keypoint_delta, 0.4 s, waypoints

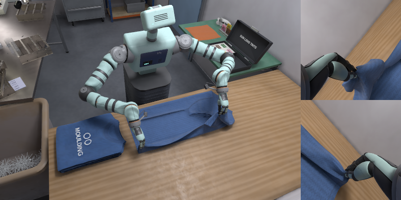R -18 914 472, 8 97 -22, 34 -24 -91, 0, tips 13 34 105, 19 43 106, 3 41 105. L 423 825 637, 4 98 -18, -20 19 96, 0, tips 12 -33 105, 18 -44 106, 3 -41 106. Base. Camera 985, 2 75 66, 100 -3 0

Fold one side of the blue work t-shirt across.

R510499472500499498500499499t506537476i496473484m501488493 L500499500501501500501501500t507460475i497526484m502516490 B471500500
